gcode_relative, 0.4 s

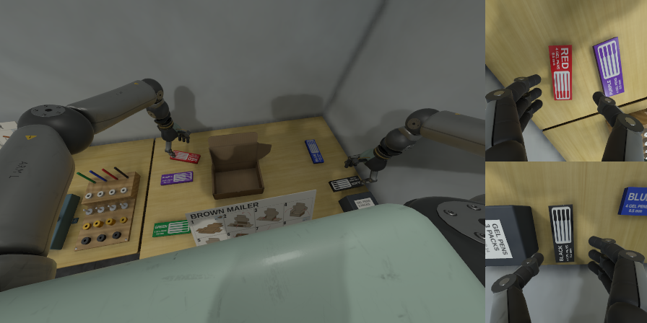R 352 -595 891, 0 1 -100, 100 2 0, 72, tips 0 -46 145, 23 43 146, 0 44 146, -23 43 146. L 664 194 898, -1 0 -100, -87 49 1, 82, tips 0 53 145, 23 -47 146, 0 -47 146, -23 -47 146. Base. Head -12 58. Camera 123 -17 1540, 52 -11 -85, -21 -98 0

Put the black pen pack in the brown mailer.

T1 G91 G1 X0.0 Y0.0 Z0.0 A0.0 B0.0 C0.0 S72.7
T2 G91 G1 X10.0 Y-1.1 Z-1.2 A0.0 B0.2 C5.1 S72.3
T2 M100 (thumb) 0.0 -3.7 0.0
T2 M100 (middle) 0.0 1.4 0.0
